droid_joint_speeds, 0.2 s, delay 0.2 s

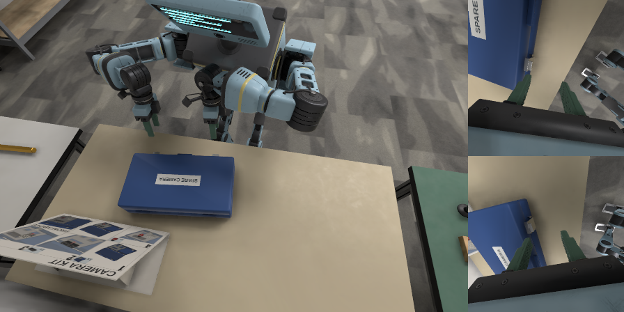R joints 132 49 -75 120 -89 96 -37, 489 -192 140, 26 8 -96, -92 -30 -27, 55. L joints 145 18 -87 117 98 -97 26, 419 35 141, 24 8 -97, -92 -29 -25, 55. Torso joints 281. Base. Camera 852 303 823, -45 -20 -87, -36 93 -3

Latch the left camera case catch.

done
